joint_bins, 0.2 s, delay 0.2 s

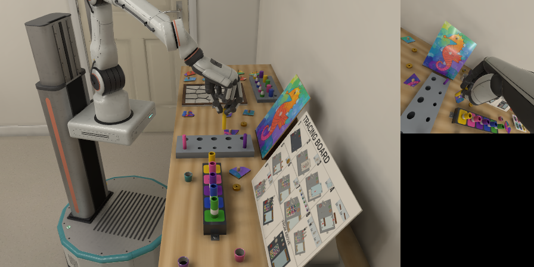R joints 30 2 106 22 52 -72, 596 -179 216, 6 1 -100, 99 16 6, 1, tips 22 55 176, 34 76 178, 9 79 178, -14 58 81, -31 58 73. Torso joints 435. Base. Camera 833 -1225 766, -25 82 -52, 96 28 -2

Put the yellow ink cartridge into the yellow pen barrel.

142 139 119 131 136 111 1 128 128 128 128 128 128 128 128 128 128 128 128 128 128 128 128 128 128 128
